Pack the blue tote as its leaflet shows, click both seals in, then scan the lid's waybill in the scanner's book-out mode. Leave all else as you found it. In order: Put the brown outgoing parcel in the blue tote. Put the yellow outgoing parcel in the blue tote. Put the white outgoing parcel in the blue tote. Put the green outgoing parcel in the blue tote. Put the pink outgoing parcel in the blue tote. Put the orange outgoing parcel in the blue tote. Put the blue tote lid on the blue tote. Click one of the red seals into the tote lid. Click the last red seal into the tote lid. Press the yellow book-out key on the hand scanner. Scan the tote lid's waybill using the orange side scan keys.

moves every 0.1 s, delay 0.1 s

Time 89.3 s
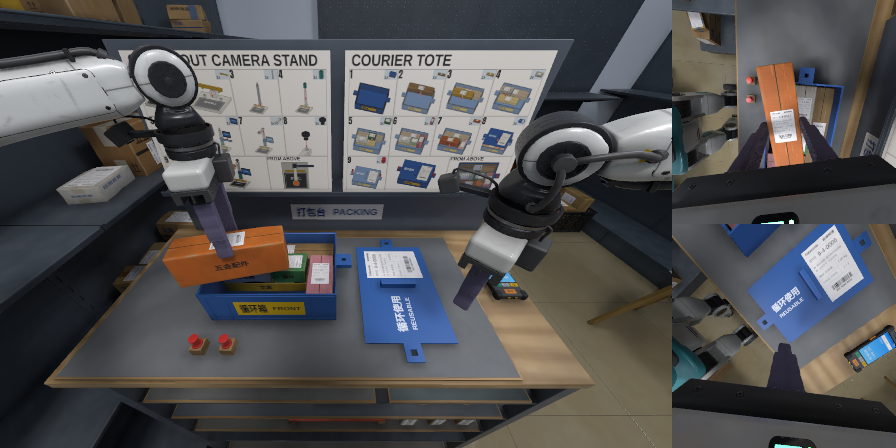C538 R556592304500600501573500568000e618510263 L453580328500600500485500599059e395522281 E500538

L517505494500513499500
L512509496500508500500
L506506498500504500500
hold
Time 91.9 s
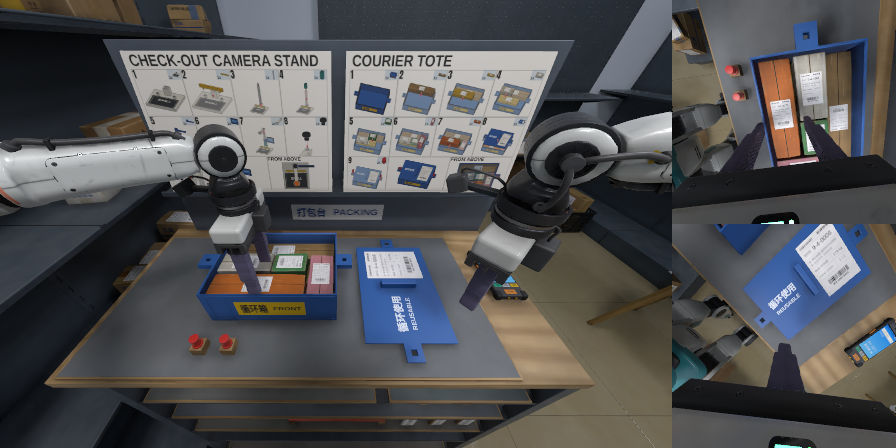C538 R562592304500600500579500561000e623514259 L465600327502600500500500600073e402530288 E500538

R536501500500517500500e521521478 L555499509500500496500
R536500500500516500500e519521478 L555500509500500496500
R537500500500516499500e517523479 L555500508501500495500
R537501500500517499500 L556500508501500495500
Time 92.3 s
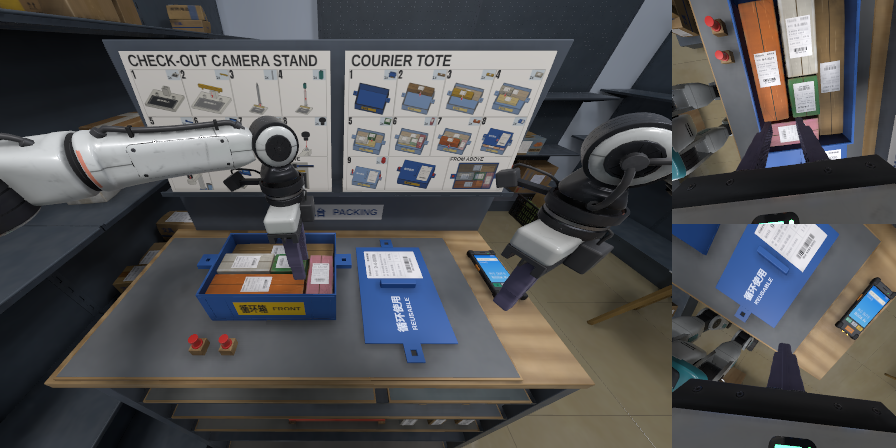C538 R578593304499600500592501539000e632525249 L489599331507600499500501600044e420531296 E500538

R536500500500517499500 L556499509501500495500e544503510
R535500500500515499500 L555500509501500496500e546503507
R528500499500512500500 L553508508501500496500e544507504
R519500500500509500500 L551517508500500495500e543513502
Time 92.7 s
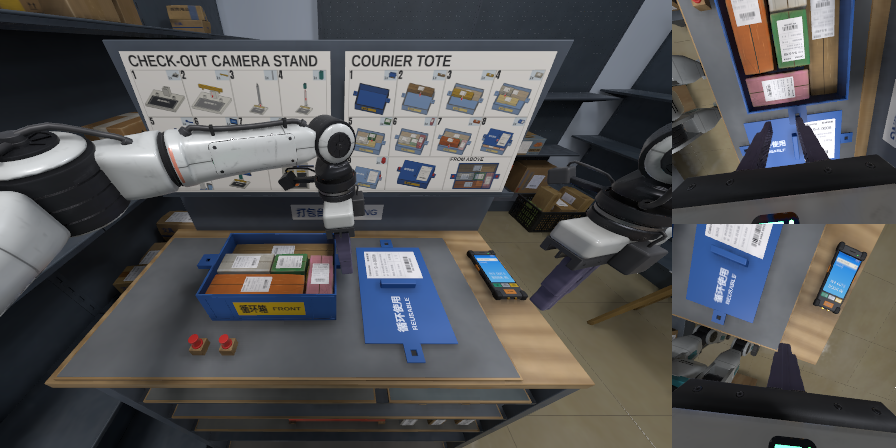C538 R594593304500600500599500516000e636531241 L514600335513599500500500600044e441533300 E500538

R509500501500505499500 L549523509500500495500e543517499
L546526508501500496500
L536527506502500497500
L524525505
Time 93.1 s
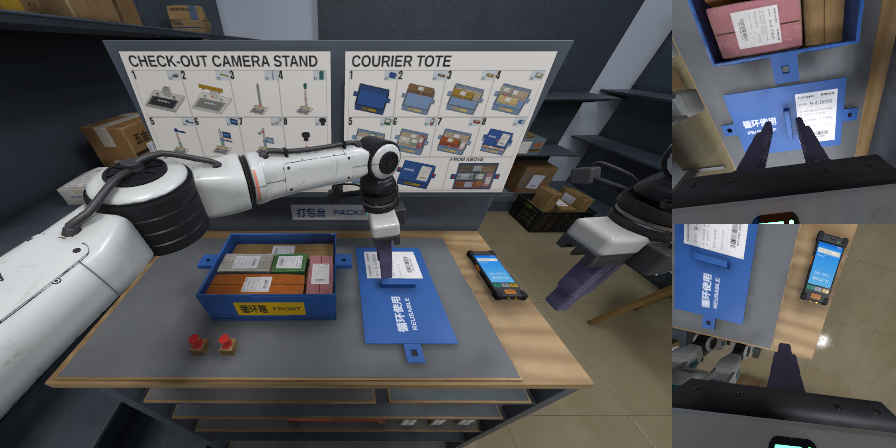C538 R597593304500600500600500509000e636532240 L535610337519598499501501600044e460542298 E500538

L511516504
R500500500
L500500501
L500500501500500499500
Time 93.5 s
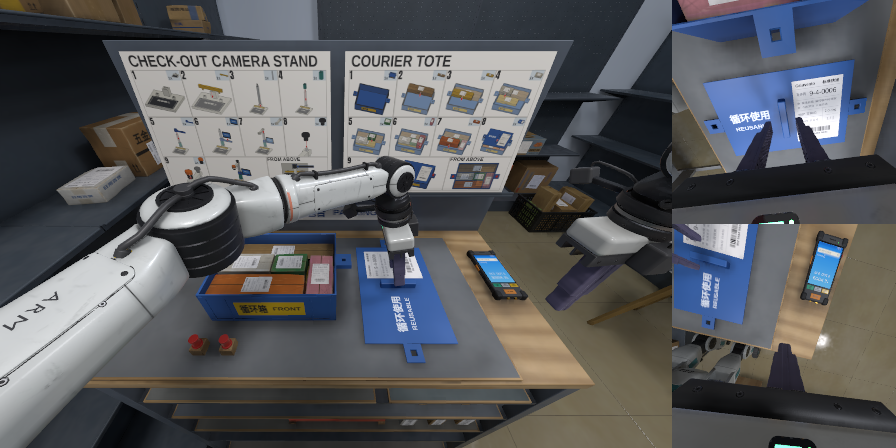C538 R597593304500600500600500510000e636532240 L540615338520598500501500600044e464544297 E500538

hold
hold
L502510500
L504520500
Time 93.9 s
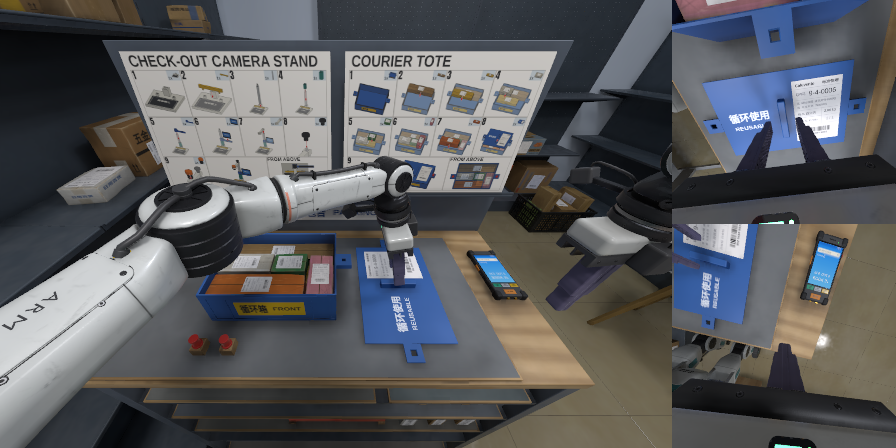C538 R597593304500600500600500510000e636532240 L540616339521598500501500600044e464545297 E500538

L505523500
L504520500
L503512500
hold
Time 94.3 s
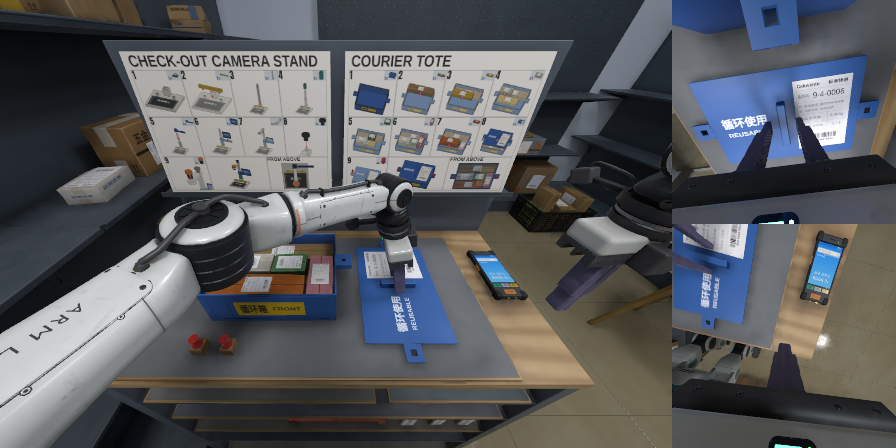C538 R597593304500600500600500510000e636532240 L542625338521598499501500600044e467550296 E500538

hold
L500500500500500500460
L500500500500500500460
L500500500500500500460
L500500500500500500460
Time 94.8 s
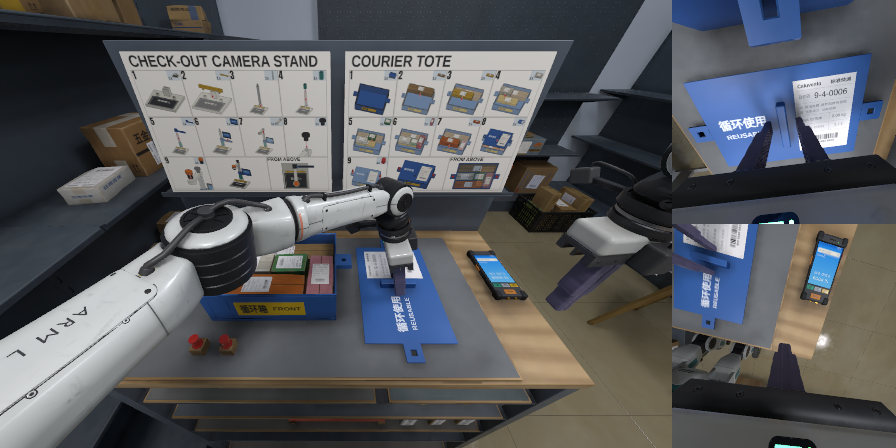C538 R597593304500600500600500510000e636532240 L542625339521598500501500600029e467550296 E500538

hold
hold
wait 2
L498485500500501500500
Re500500500 L497468500500502500500e495480503
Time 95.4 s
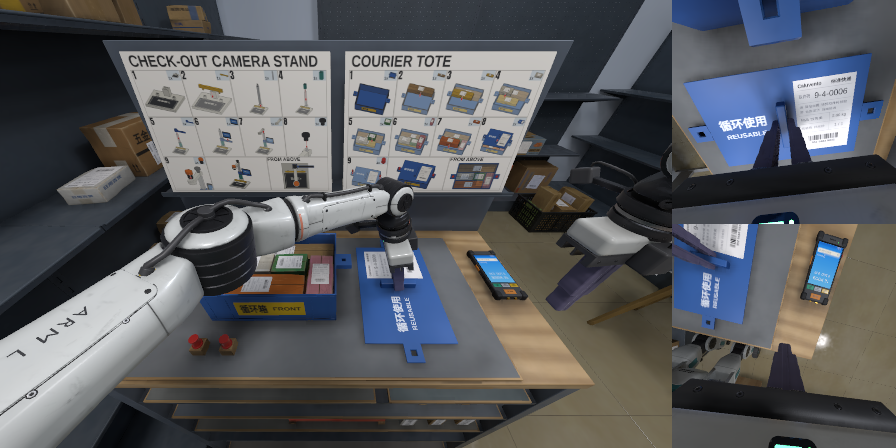C538 R597593304500600500600500510000e636532240 L542625338521598499501500600015e466549296 E500538

L498455500501503501500e497473501
L498449498501505501500e499473500
L491449498500507501500e495474501
L483455499500508501500e488476502
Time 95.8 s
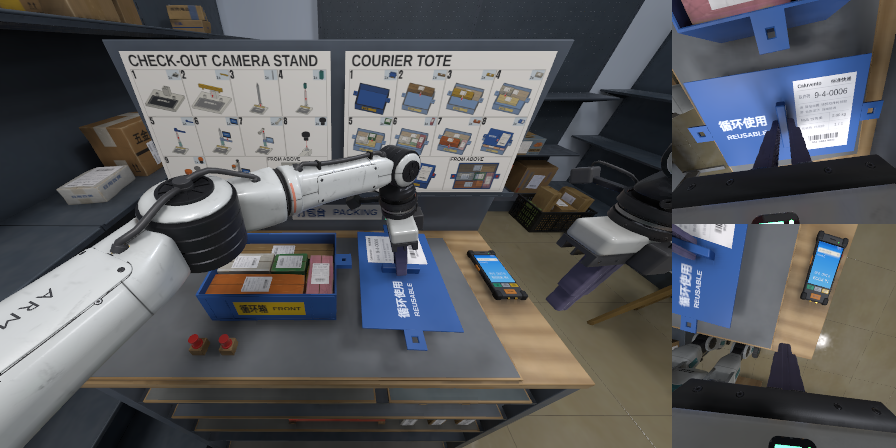C538 R597593304500600500600500510000e636531240 L540604338520598499507499600015e464537297 E500538

L481470499500512501500e488484502
L481484499500516501500e488493502
L479492500500518501500e486497503
L475494500500518501500e482497503
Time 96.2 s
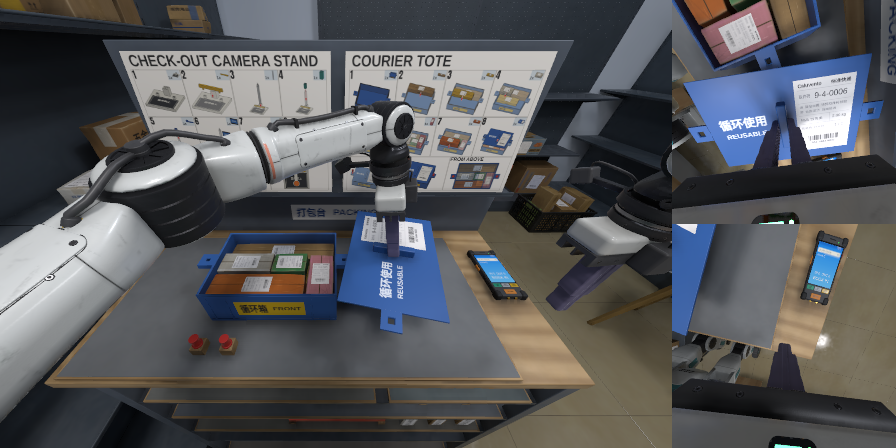C538 R597593304500600500600500510000e636532240 L532593338517598496528499596015e458533298 E500538

L471497499500518501500
L469498500500518501500
L469499500500517501500
L469499500500517501500
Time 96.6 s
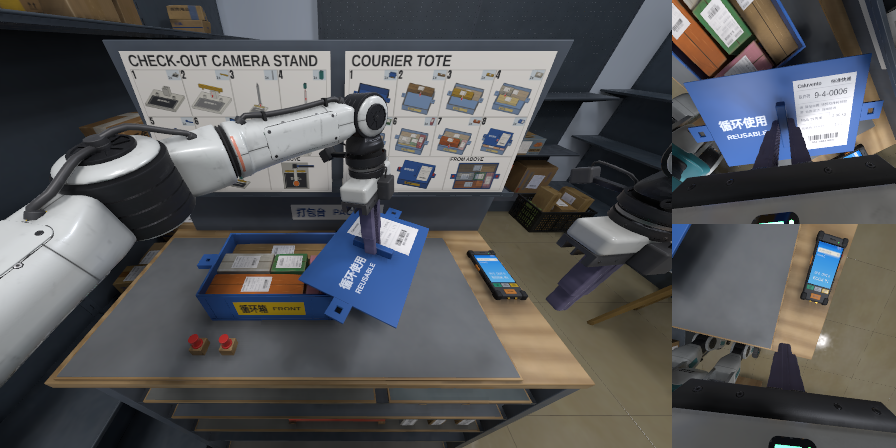C538 R597593304500600500600500510000e636532240 L519592338514599492554499584015e448533299 E500538

L469499500500518502500
L469499500500518501500e480497500
L469500499499518501500
L468499500499517501500
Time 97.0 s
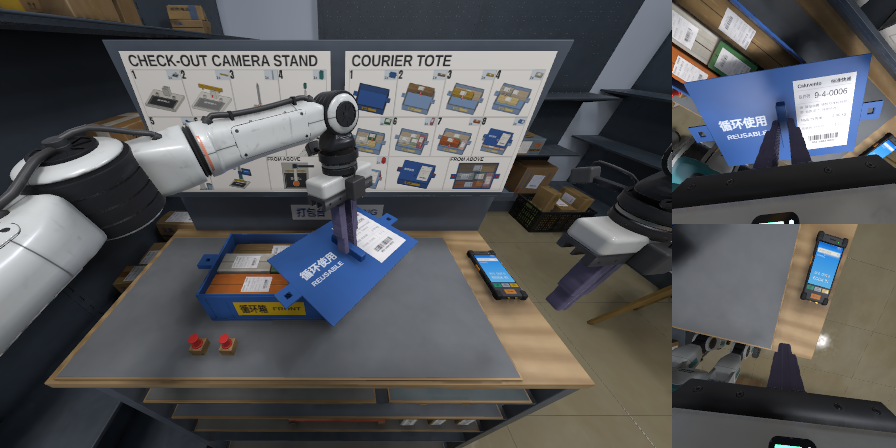C538 R597593304500600500600500510000e636532240 L505592338510599488575500566015e438533299 E500538

L467500500499517500500
L466500500499518499500
L466500500498518499500
L467500500498518500500
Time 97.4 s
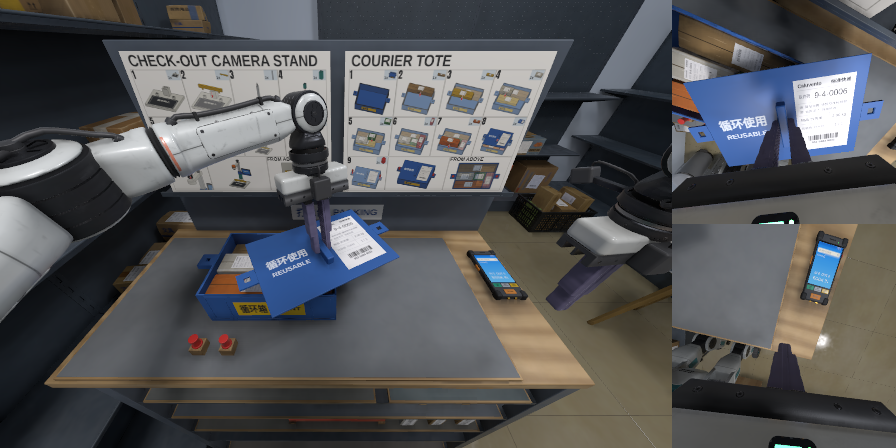C538 R597593304500600500600500510000e636532240 L490592338507599485590500543015e429534299 E500538

L468500500498517500500e483499496
L468499500498517499500e483498496
L467499500499518499500e484500497
L469501500499517500500e485501496
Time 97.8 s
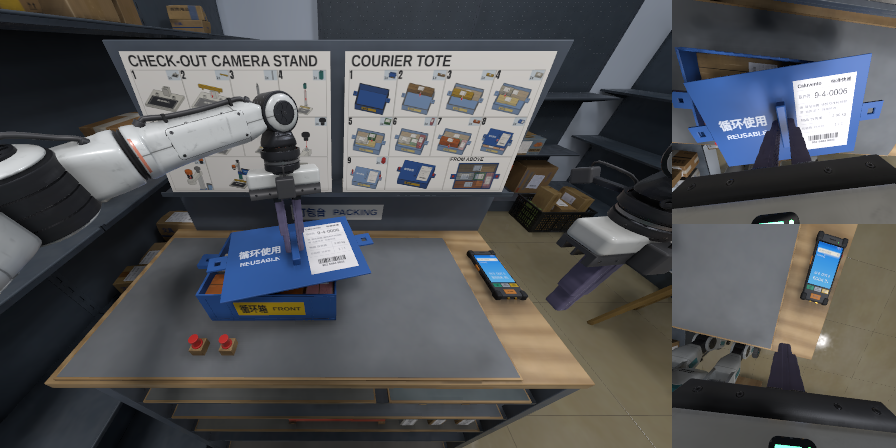C538 R597593304500600500600500510000e636532240 L474593338503598480599500513015e421535297 E500538

L476506500499513500500
L485510500499508500500
L492507500
hold
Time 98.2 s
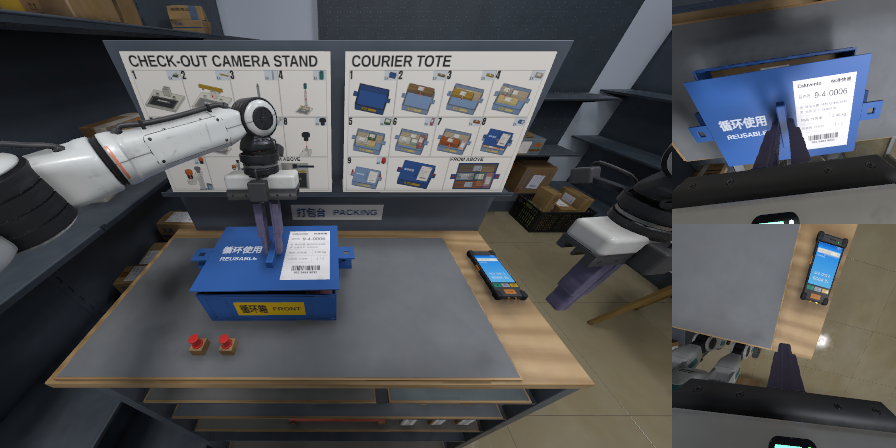C538 R597593304500600500600500510000e636532240 L466596338500598479600500500015e417536296 E500538

L500499500500500500500
hold
L501501501
L501505505
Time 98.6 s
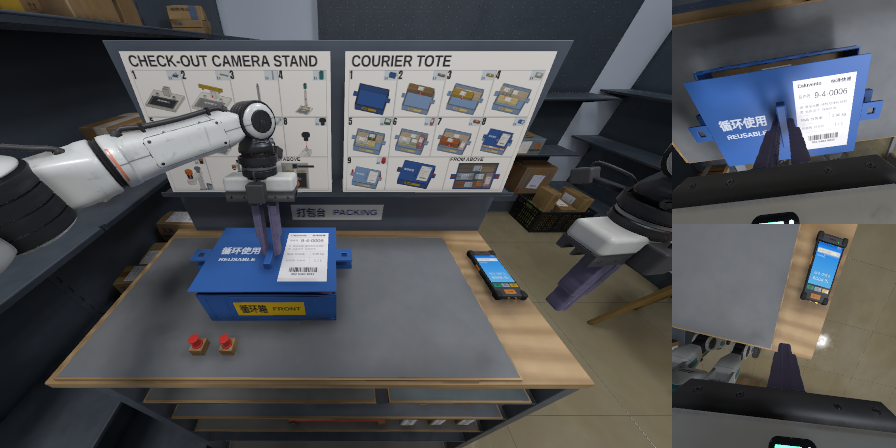C538 R597593304500600500600500510000e636532240 L466596338500598479600500499015e417537296 E500538

L500510509
L500510507
L500508503
L500507501
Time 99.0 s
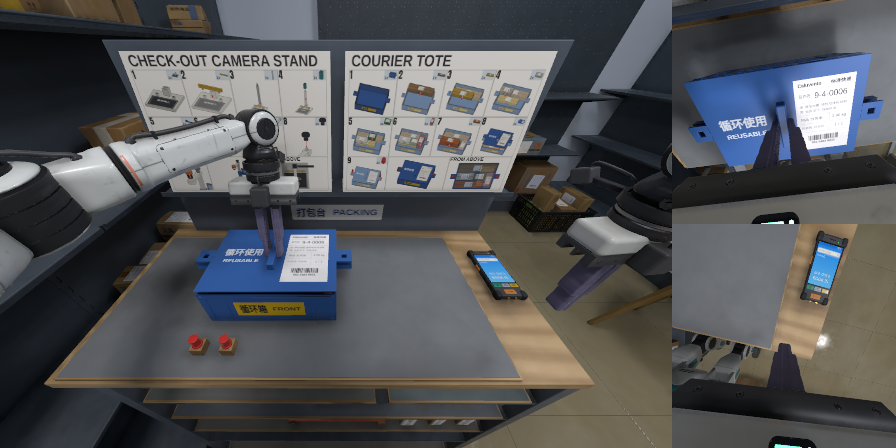C538 R597593304500600500600500510000e636532240 L466600341500598479600500500015e419539297 E500538

L500507500500500500521
L500504500
hold
hold
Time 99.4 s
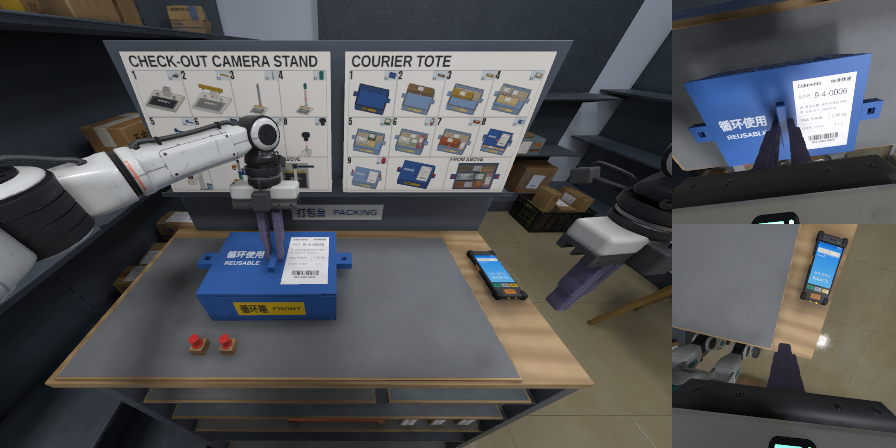C538 R597593304500600500600500510000e636532240 L466602341500598479600500500015e419540297 E500538

hold
hold
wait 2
L500486500
L498474498501501500508
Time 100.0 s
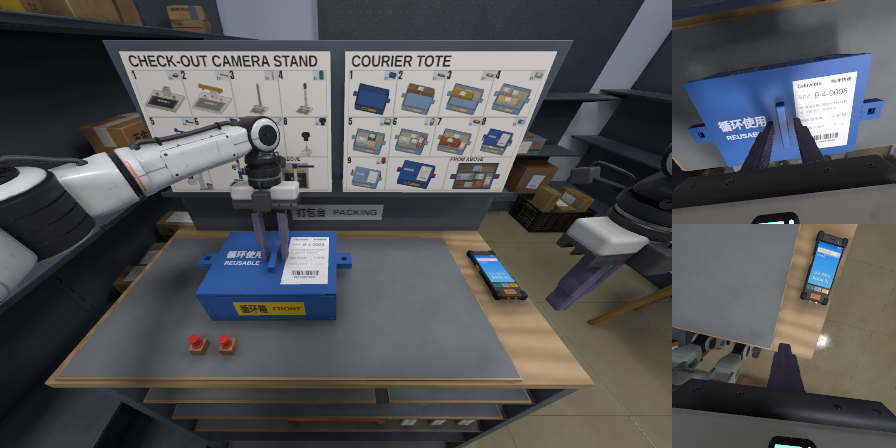C538 R597593304500600500600500510000e636532240 L466602341500598479600500499036e419539297 E500538

L488477486503503499500e477485491
L477487473504505499500e457491482
L470496466504506499500
L468502463505506499500
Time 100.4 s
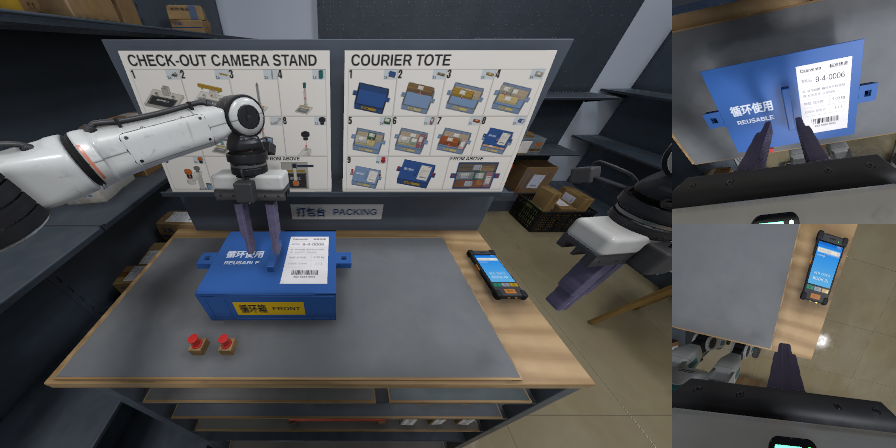C538 R597593304500600500600500510000e636532240 L459593333500599484600499494044e404535290 E500538

L468506462505506499500
L468509462504507499500
L467511462504507499500
L468512463505507500500e463504458
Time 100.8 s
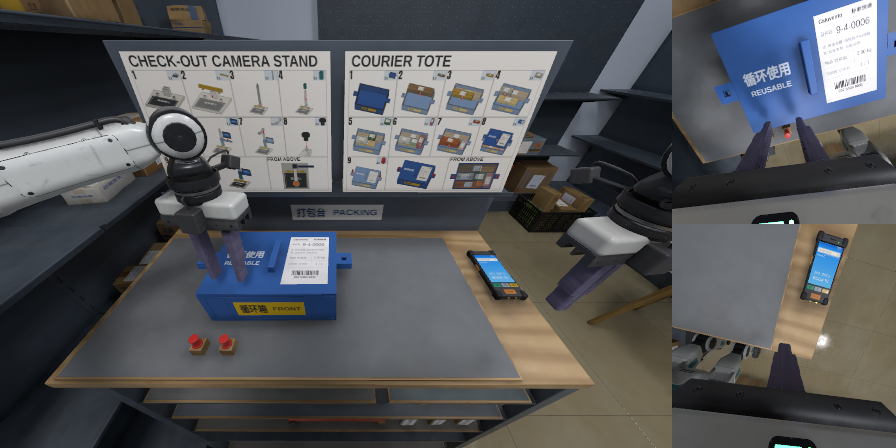C538 R597593304500600500600500510000e636532240 L445596317500600492599499484044e383538274 E500538

L471520466504506500500
L476527471503505500500
L483531480502504500500
L490528488501503500500
